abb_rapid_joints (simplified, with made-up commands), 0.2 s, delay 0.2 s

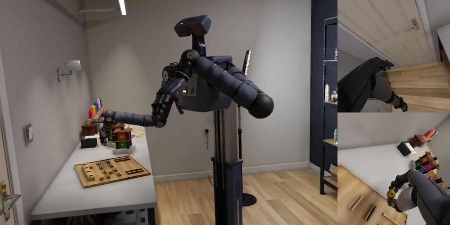R joints -1 29 25 93 -8 -91 68, 377 -615 130, 0 -2 -100, -5 -100 2, 18, tips 15 31 124, 24 63 125, 7 63 125, -10 42 56, -22 42 51. L joints 40 63 -13 129 64 -100 40, 457 320 435, 0 0 -100, -100 0 0, 96, tips 15 12 123, 21 -106 124, 4 -106 125, -13 -107 122, -28 -104 102. Torso joints 910. Base. Camera 1070 1307 625, -52 -84 -16, -84 54 -6
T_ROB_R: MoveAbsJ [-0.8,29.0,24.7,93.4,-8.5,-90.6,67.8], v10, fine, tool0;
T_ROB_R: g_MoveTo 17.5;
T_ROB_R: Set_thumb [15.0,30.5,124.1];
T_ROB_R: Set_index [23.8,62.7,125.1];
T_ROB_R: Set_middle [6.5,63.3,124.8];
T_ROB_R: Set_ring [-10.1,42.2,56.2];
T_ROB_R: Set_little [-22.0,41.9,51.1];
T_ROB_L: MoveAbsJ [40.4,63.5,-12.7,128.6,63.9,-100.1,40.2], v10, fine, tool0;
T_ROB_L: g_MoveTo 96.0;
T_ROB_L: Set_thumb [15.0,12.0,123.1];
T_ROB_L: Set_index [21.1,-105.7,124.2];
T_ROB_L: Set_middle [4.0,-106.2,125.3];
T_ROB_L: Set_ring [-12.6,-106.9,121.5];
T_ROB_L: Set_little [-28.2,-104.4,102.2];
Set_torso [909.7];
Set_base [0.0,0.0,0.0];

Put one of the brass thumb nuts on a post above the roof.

T_ROB_R: MoveAbsJ [-19.1,36.7,41.1,98.7,16.8,-74.8,41.1], v400, fine, tool0;
T_ROB_R: g_MoveTo 2.9;
T_ROB_R: Set_thumb [15.8,40.9,121.4];
T_ROB_R: Set_index [22.9,57.6,123.6];
T_ROB_R: Set_middle [6.2,58.6,123.0];
T_ROB_R: Set_ring [-10.6,41.8,56.7];
T_ROB_R: Set_little [-21.6,42.0,50.9];
